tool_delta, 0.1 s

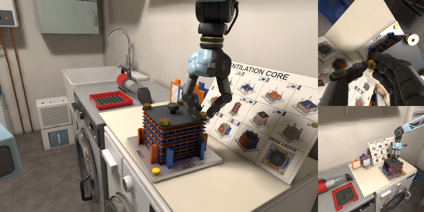R 138 225 566, 0 100 0, -97 0 22, 21, tips 0 -20 175, 30 14 176, 0 24 178, -30 15 176. Base. Camera 402, 1 36 93, 100 -3 0

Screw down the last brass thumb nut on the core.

R501501500500500547485t500509496i500500500m500489497r500500500 B500500500
